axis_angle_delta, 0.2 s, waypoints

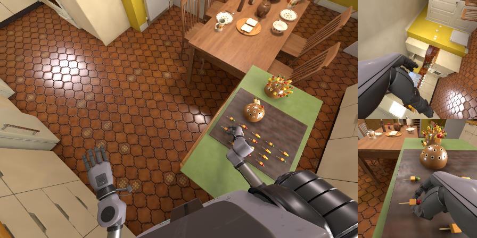R 267 -395 41, 45 24 -86, 23 -96 -15, 2, tips 14 33 123, 21 58 125, 5 44 71, -11 40 63, -27 38 56. L 331 315 261, 68 42 -61, -73 29 -62, 96, tips 15 12 123, 26 -105 124, 5 -106 125, -16 -106 122, -40 -102 103. Base. Camera 208 -18 840, 29 -11 -95, -35 -94 0

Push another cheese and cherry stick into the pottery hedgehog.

right position: 0.9 -1.3 1.4; rotation: -0.41 0.63 0.66 9.1; gripper: 0.0; thumb: 0.2 0.7 -0.2; index: 0.0 -0.7 -0.2; middle: 0.0 0.0 -0.2; ring: 0.0 0.0 -0.2; little: 0.0 0.0 -0.2
left position: 0.0 0.0 0.0; middle: 0.0 0.0 0.0
base: 0.0 0.0 0.0
